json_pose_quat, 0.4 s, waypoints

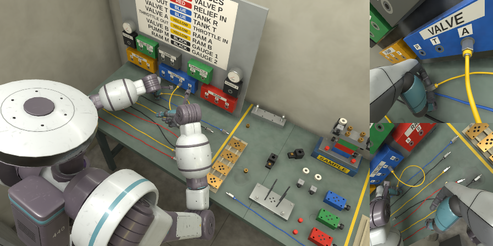R 577 77 970, -14 90 -41, 39 -33 -86, 16, tips 22 33 153, 23 83 155, 9 54 93. L 795 284 802, 3 2 -100, -77 -64 -3, 7, tips 24 -39 134, 27 -78 135, 9 -54 93. Base. Camera -71 -464 2067, 50 32 -80, 56 -83 2
{"right": {"position": [0.577, 0.077, 0.970], "rotation": [0.540, -0.814, -0.206, -0.051], "gripper": 0.016, "thumb": [0.022, 0.033, 0.153], "index": [0.023, 0.083, 0.155], "middle": [0.009, 0.054, 0.093]}, "left": {"position": [0.795, 0.284, 0.802], "rotation": [0.013, -0.905, 0.425, -0.009], "gripper": 0.007, "thumb": [0.024, -0.039, 0.134], "index": [0.027, -0.078, 0.135], "middle": [0.009, -0.054, 0.093]}, "base": [0.000, 0.000, 0.000]}

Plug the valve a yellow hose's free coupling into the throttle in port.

{"right": {"position": [0.577, 0.077, 0.969]}, "left": {"position": [0.795, 0.285, 0.802], "gripper": 0.001, "thumb": [0.025, -0.045, 0.134]}}
